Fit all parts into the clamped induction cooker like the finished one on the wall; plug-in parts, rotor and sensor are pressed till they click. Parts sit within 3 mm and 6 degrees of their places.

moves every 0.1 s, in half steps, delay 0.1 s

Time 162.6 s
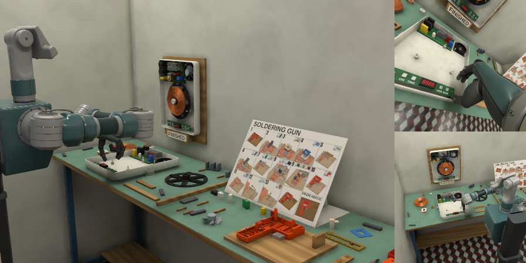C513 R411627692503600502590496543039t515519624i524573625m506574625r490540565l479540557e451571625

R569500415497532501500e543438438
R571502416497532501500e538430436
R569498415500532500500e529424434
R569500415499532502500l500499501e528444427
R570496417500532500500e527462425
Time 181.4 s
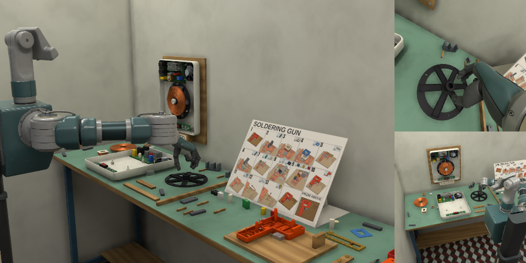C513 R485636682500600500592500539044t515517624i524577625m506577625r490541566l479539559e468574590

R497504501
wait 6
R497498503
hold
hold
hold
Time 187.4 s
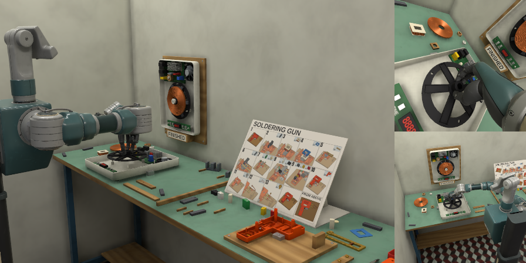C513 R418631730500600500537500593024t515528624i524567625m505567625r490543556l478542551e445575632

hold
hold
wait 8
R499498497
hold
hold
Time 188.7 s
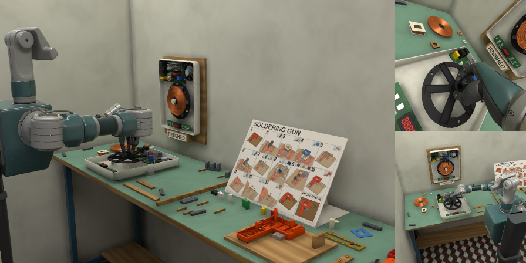C513 R418632730499600500537500593024t515528624i524567625m505567625r490543556l478542551e445576631

hold
R498506495502500496500
R497514492
R496518494502498496500e502516496
R499516497e497526501
R498514499e496530500
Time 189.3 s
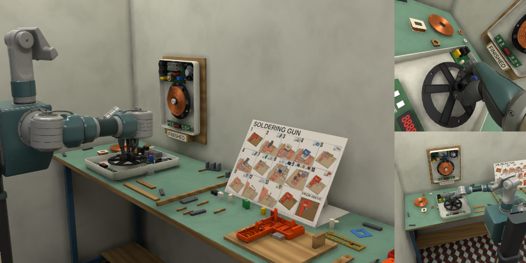C513 R418635729502600501536498593024t515528624i524567625m505567625r490543556l478542551e446579630

R498514499e496528498
R498512499
R499512497
hold
hold
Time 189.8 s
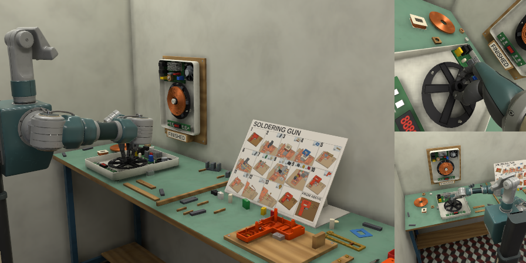C513 R418638729502600501536498593024t515528624i524567625m505567625r490543556l478542551e445583630

hold
R498502499t500515496i499493498m500490496
Rt500505499i500498500m500497499
Rt500499500i500501500m500501500
Rt500499500i500502500m500501500
Rt500498500i500502500m500502500
R498500499t500498500i500502500m500502500
Rt500494500i500505500m500505500r500499501l500499501
Ri500504500r501497503l500500503
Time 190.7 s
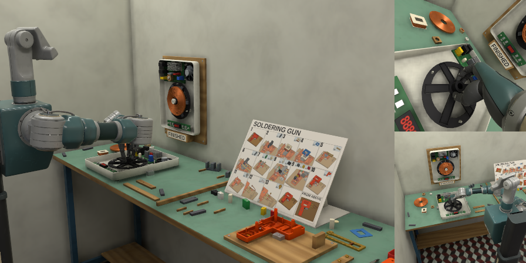C513 R418638729502600501536498593032t515524624i524571625m505571625r490542556l478542551e445583630

Rt500496500i500502500r500498506l501498505
Rt500499500m501500500r500499504l501499503
Rm501500500r500500503l501498504
Rr500500502l501499504
R498498499r500500502l501499503
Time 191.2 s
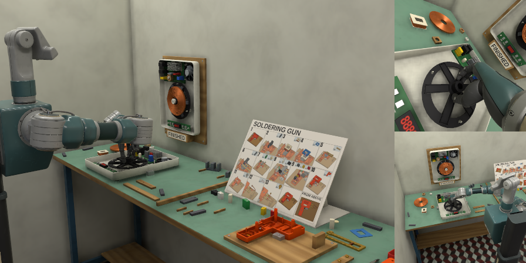C513 R418638729502600501536498593038t515520624i524573625m506573625r490540562l479539557e445583630

Rr500500502l500500502
Rr500500502
Rr500500502
Rr500500502
hold
R499498497
hold
R498496499
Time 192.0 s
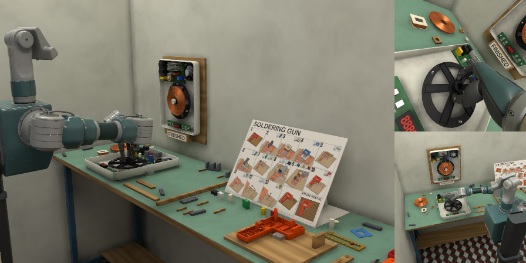C513 R418638729502600501536498593038t515520624i524573625m506573625r490540566l479539559e445583630

R498484499
R498468499
R498456499
R498452499
R498458499
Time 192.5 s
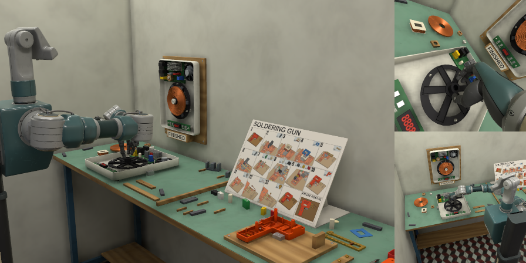C513 R418630729502600501536498593038t515520624i524573625m506573625r490540566l479539559e446579630

R498472499
R498486499
hold
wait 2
Rt500499500i499502500m500499500
Rt500492501i498510502m499492497
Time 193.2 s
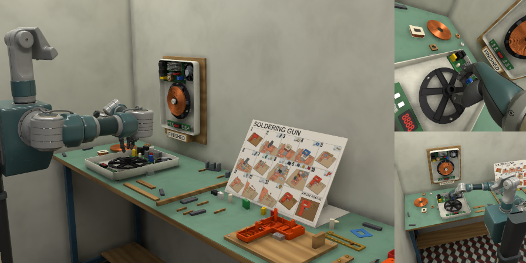C513 R418626729502600501536498593038t515520624i524573625m506573625r490540566l479539559e446576630

Rt500481501i495521501m499478479
Rt500473499i494527499m499472460
Rt500475498i493522497m500480456
Ri498512497m500494474
Ri498504498m501499488
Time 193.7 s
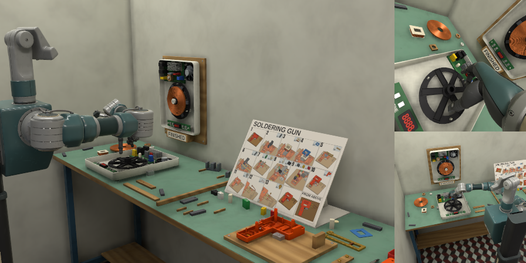C513 R418626729502600501536498593069t515489623i516604625m505544579r490540566l479539559e446576630

Ri499502499m501500496
hold
hold
hold
R503500475t500510502i499495501
R509500447t500515502i500489501
